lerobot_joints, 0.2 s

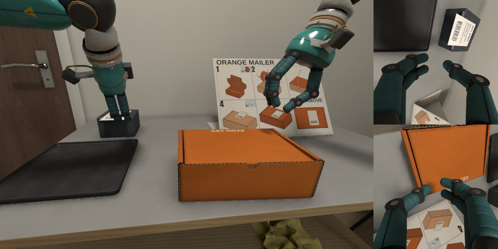R joints 104 55 -77 71 118 -81 -59, 575 -130 159, -14 36 -92, -7 92 38, 16, tips 0 -17 146, 12 16 147, -12 16 147. L joints 83 68 -63 118 -134 88 96, 572 251 131, 59 23 -78, 69 37 62, 24, tips 0 21 146, 12 -20 147, -12 -20 147. Torso joints 430. Base. Head 10 19. Camera 194 16 227, 93 16 -32, 17 -99 0
{"right_j1.pos": 104.4, "right_j2.pos": 55.0, "right_j3.pos": -77.3, "right_j4.pos": 71.3, "right_j5.pos": 117.8, "right_j6.pos": -80.8, "right_j7.pos": -58.9, "right_grip.pos": 13, "right_thumb_x.pos": 0.0, "right_thumb_y.pos": -17.2, "right_thumb_z.pos": 145.8, "right_index_x.pos": 11.5, "right_index_y.pos": 15.7, "right_index_z.pos": 147.0, "right_middle_x.pos": -11.5, "right_middle_y.pos": 16.2, "right_middle_z.pos": 146.6, "left_j1.pos": 83.3, "left_j2.pos": 67.8, "left_j3.pos": -62.8, "left_j4.pos": 117.6, "left_j5.pos": -134.3, "left_j6.pos": 88.1, "left_j7.pos": 96.4, "left_grip.pos": 19, "left_thumb_x.pos": 0.0, "left_thumb_y.pos": 21.4, "left_thumb_z.pos": 145.7, "left_index_x.pos": 11.5, "left_index_y.pos": -20.5, "left_index_z.pos": 146.9, "left_middle_x.pos": -11.5, "left_middle_y.pos": -20.0, "left_middle_z.pos": 146.8, "t1.pos": 430.0, "forward.pos": 0.0, "left.pos": 0.0, "turn_left.pos": 0.0, "pan.pos": 9.8, "tilt.pos": 18.9}

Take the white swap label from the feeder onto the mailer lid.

{"right_j1.pos": 104.7, "right_j2.pos": 55.1, "right_j3.pos": -77.3, "right_j4.pos": 71.5, "right_j5.pos": 117.8, "right_j6.pos": -80.9, "right_j7.pos": -58.8, "right_grip.pos": 13, "right_thumb_x.pos": 0.0, "right_thumb_y.pos": -17.2, "right_thumb_z.pos": 145.9, "right_index_x.pos": 11.5, "right_index_y.pos": 15.9, "right_index_z.pos": 146.9, "right_middle_x.pos": -11.5, "right_middle_y.pos": 16.1, "right_middle_z.pos": 146.7, "left_j1.pos": 80.1, "left_j2.pos": 71.8, "left_j3.pos": -66.4, "left_j4.pos": 118.2, "left_j5.pos": -143.9, "left_j6.pos": 81.2, "left_j7.pos": 95.2, "left_grip.pos": 20, "left_thumb_x.pos": 0.0, "left_thumb_y.pos": 21.1, "left_thumb_z.pos": 145.6, "left_index_x.pos": 11.5, "left_index_y.pos": -19.6, "left_index_z.pos": 146.5, "left_middle_x.pos": -11.5, "left_middle_y.pos": -20.0, "left_middle_z.pos": 146.7, "t1.pos": 429.1, "forward.pos": 0.0, "left.pos": 0.0, "turn_left.pos": 0.0, "pan.pos": 9.8, "tilt.pos": 18.9}
